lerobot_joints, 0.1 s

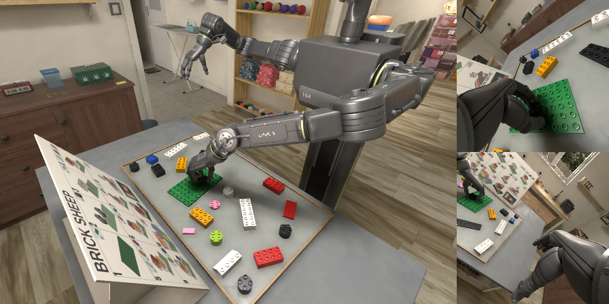R joints -63 73 90 126 87 -81 19, 366 -435 241, 0 0 -100, 100 0 0, 81, tips 13 -10 103, 18 89 104, 3 90 105, -11 90 102, -24 88 86. L joints 93 6 -115 72 86 -32 23, 582 -95 37, 0 0 -100, -65 76 0, 25, tips 13 -21 104, 20 -58 105, 5 -57 105, -9 -36 47, -19 -35 43. Torso joints 718. Base. Camera 864 376 535, -52 -62 -59, -77 63 1
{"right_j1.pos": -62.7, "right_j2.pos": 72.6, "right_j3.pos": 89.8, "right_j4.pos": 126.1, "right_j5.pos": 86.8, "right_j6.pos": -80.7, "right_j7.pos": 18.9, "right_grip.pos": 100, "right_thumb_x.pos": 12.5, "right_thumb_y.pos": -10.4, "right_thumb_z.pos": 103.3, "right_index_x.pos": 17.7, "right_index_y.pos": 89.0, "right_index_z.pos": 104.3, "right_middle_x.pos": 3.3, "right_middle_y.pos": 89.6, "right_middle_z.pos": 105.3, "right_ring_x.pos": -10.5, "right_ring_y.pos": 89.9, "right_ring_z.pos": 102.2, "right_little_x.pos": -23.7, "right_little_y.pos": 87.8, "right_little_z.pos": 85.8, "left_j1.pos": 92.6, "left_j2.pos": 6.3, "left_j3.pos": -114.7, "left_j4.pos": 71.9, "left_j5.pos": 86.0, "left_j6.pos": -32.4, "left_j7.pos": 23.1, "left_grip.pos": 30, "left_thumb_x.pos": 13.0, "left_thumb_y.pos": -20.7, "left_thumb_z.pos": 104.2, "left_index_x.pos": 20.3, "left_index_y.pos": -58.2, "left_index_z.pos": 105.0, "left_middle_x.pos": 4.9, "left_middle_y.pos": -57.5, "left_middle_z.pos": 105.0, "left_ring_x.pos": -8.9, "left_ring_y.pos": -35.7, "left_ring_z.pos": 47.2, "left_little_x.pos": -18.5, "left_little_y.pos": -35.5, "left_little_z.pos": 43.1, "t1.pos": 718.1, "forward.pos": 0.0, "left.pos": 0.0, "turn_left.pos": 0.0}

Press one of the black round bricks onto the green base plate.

{"right_j1.pos": -62.7, "right_j2.pos": 72.6, "right_j3.pos": 89.8, "right_j4.pos": 126.1, "right_j5.pos": 86.8, "right_j6.pos": -80.7, "right_j7.pos": 18.9, "right_grip.pos": 100, "right_thumb_x.pos": 12.5, "right_thumb_y.pos": -10.3, "right_thumb_z.pos": 103.3, "right_index_x.pos": 17.8, "right_index_y.pos": 89.0, "right_index_z.pos": 104.3, "right_middle_x.pos": 3.3, "right_middle_y.pos": 89.6, "right_middle_z.pos": 105.3, "right_ring_x.pos": -10.6, "right_ring_y.pos": 89.9, "right_ring_z.pos": 102.2, "right_little_x.pos": -23.7, "right_little_y.pos": 87.8, "right_little_z.pos": 85.8, "left_j1.pos": 91.9, "left_j2.pos": 6.1, "left_j3.pos": -115.0, "left_j4.pos": 71.6, "left_j5.pos": 85.3, "left_j6.pos": -31.9, "left_j7.pos": 23.5, "left_grip.pos": 12, "left_thumb_x.pos": 14.8, "left_thumb_y.pos": -41.8, "left_thumb_z.pos": 96.9, "left_index_x.pos": 18.1, "left_index_y.pos": -46.8, "left_index_z.pos": 102.0, "left_middle_x.pos": 5.3, "left_middle_y.pos": -46.1, "left_middle_z.pos": 101.0, "left_ring_x.pos": -9.0, "left_ring_y.pos": -35.9, "left_ring_z.pos": 47.2, "left_little_x.pos": -18.2, "left_little_y.pos": -35.5, "left_little_z.pos": 43.1, "t1.pos": 718.1, "forward.pos": -0.1, "left.pos": -0.2, "turn_left.pos": 0.0}
